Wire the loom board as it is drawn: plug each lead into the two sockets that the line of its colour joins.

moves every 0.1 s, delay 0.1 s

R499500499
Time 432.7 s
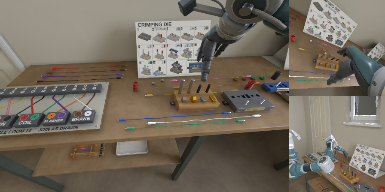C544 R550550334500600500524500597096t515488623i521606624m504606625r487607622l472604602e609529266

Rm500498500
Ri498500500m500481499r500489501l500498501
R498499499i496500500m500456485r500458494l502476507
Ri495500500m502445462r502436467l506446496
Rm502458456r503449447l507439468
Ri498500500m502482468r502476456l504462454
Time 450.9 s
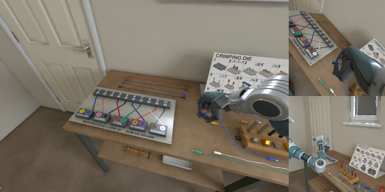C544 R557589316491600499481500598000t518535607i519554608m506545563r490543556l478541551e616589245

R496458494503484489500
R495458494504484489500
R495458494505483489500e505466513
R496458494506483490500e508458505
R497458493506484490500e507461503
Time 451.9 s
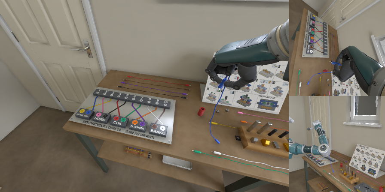C544 R556549312522596520432500574000t518535607i519554608m506545563r490543556l478541551e618557259

R498484498
R498484499e501484497
R498484499e503483494
R499483499
R499484499
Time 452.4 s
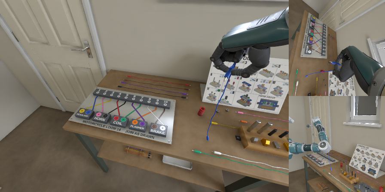C544 R556541312522595521431500572000t518535607i519554608m506545563r490543556l478541551e617549260

R498484500
R498483499e500485497
R498478498e500479495
R499469498e498473495
R498464499e495471497
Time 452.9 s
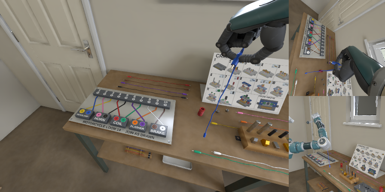C544 R556532312522595521431500572000t518535607i519554608m506545563r490543556l478541551e616542260

R498467499e494474498
R498476499e496480496
R499488499
hold
hold
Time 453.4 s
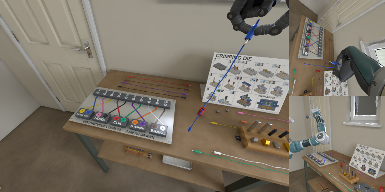C544 R556519312522595521431500572000t518535607i519554608m506545563r490543556l478541551e614530259

R498500499
B500501500
B503506500
B507516500
B512527500
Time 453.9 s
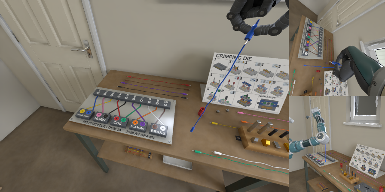C544 R556519312522595521431500572000t518535607i519554608m506545563r490543556l478541551e613530259

B517538500
B521548500
B524555500
B526560499
B527562499
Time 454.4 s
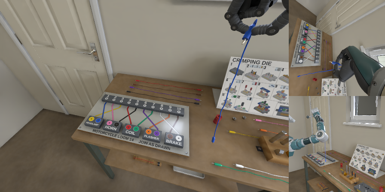C544 R556519312522595521431500572000t518535607i519554608m506545563r490543556l478541551e616529258

B528564499
B527563500
B526561500
B524556500
B522549499
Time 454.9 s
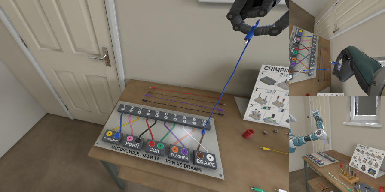C544 R556519312522595521431500572000t518535607i519554608m506545563r490543556l478541551e617530257

B518541499
B513531500
B509521500
B504510500
hold
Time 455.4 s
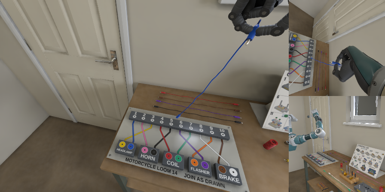C544 R557519311522595521431500572000t518535607i519554608m506545563r490543556l478541551e615530258

hold
hold
hold
hold
hold
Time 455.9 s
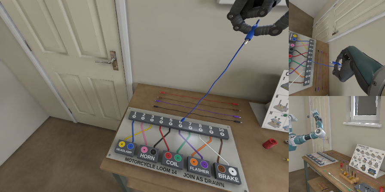C544 R556519312522595521431500572000t518535607i519554608m506545563r490543556l478541551e613530259

hold
hold
hold
R493500509501498499500
R488500521502496498500
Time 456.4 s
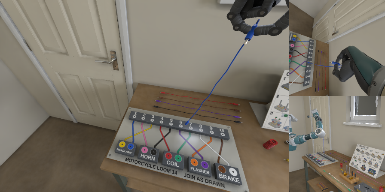C544 R556519312522595521431500572000t518535607i519554608m506545563r490543556l478541551e614530259

R481500535503493496500
R478499544505491496500
R476499548506490496500t500507496i501494496
R475499550506489496500t500508496i502493496
R475500550506489496500t500509495i502491495
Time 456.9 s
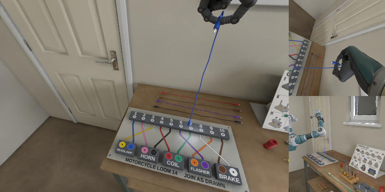C544 R547519332524592531421500561000t518535607i519554608m506545563r490543556l478541551e605529270

R474500550507489496500t500510494i501490494
R473501549508490496500t501511493e473498522
R472502546507490496500t502513493i498489493
R474502539506491497500i495492495
R476503532506492498500i497491494
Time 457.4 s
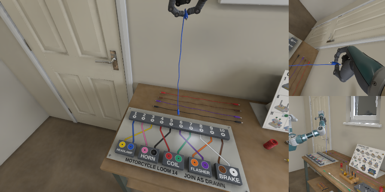C544 R534520358523587544411501546000t515535606i522553608m506545563r490543556l478541551e591528283

R478503527506493498500i501488492
R479504524505493499500
R478505523504494499500t503510495i502490493
R477506522504494499500t503509495
R475506521505494498500t503505498i500494496r500501499
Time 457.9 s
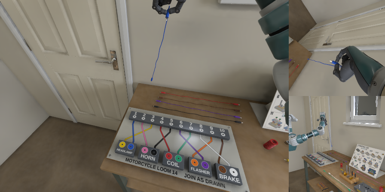C544 R524522373519583553406500534000t517536606i522554609m506545563r490543556l478541551e579529290

R475507521505494498500t502505497i497494496
R476507521504494499500
R476507521504494499500t502506497i500494496
R476507520505494499500
R477509519505494499500
